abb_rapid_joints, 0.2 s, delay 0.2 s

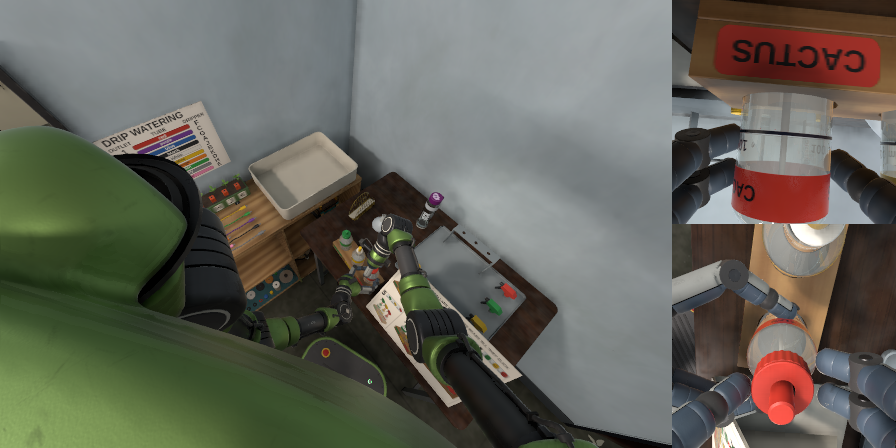R joints -33 27 50 28 -105 45, 464 83 142, 2 1 -100, 98 -20 2, 39, tips 0 -28 145, 12 28 147, -12 28 146. L joints -33 -12 61 -103 -47 22, 458 87 73, 81 -41 -42, 46 89 0, 49, tips 0 33 145, 12 -32 146, -12 -33 146. Torso joints 803. Base. Camera 92 35 1043, 45 26 -86, 50 -87 0
T_ROB_R: MoveAbsJ [-32.7,27.5,49.8,27.5,-105.2,44.6], vmax, fine, tool0;
T_ROB_R: g_MoveTo 39.0;
T_ROB_R: Set_thumb [0.0,-28.5,144.9];
T_ROB_R: Set_index [11.5,27.6,146.5];
T_ROB_R: Set_middle [-11.5,27.5,146.3];
T_ROB_L: MoveAbsJ [-32.8,-11.8,60.9,-103.4,-46.8,22.3], vmax, fine, tool0;
T_ROB_L: g_MoveTo 48.7;
T_ROB_L: Set_thumb [0.0,33.1,144.9];
T_ROB_L: Set_index [11.5,-32.4,146.2];
T_ROB_L: Set_middle [-11.5,-33.0,146.1];
Set_torso [802.8];
Set_base [0.0,0.0,0.0];

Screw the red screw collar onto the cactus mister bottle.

T_ROB_R: MoveAbsJ [-35.7,32.6,41.3,13.4,-111.6,20.4], vmax, fine, tool0;
T_ROB_R: Set_thumb [0.0,-28.1,144.9];
T_ROB_R: Set_index [11.5,27.2,146.4];
T_ROB_R: Set_middle [-11.5,27.7,146.2];
T_ROB_L: MoveAbsJ [-32.8,-11.7,60.8,-103.6,-46.9,22.4], vmax, fine, tool0;
T_ROB_L: g_MoveTo 34.2;
T_ROB_L: Set_thumb [0.0,4.8,135.8];
T_ROB_L: Set_index [11.5,-9.2,139.7];
T_ROB_L: Set_middle [-11.5,-9.6,139.5];
